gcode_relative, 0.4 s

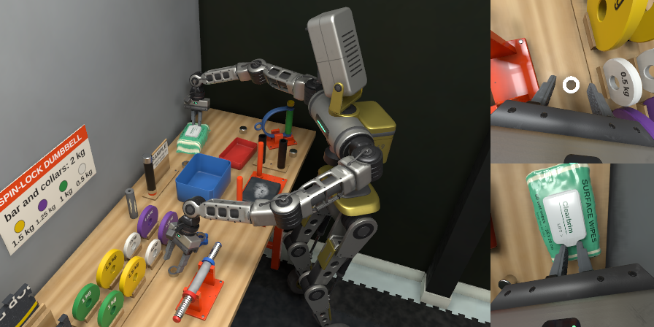R 474 -561 66, 9 19 -98, 91 -41 1, 18. L 659 222 52, 41 23 -88, 50 -87 0, 60. Base. Camera 664 1165 1183, -19 -76 -62, -97 22 2

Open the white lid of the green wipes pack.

T1 G91 G1 X1.8 Y2.1 Z25.0 A0.0 B0.1 C0.0 S13.7
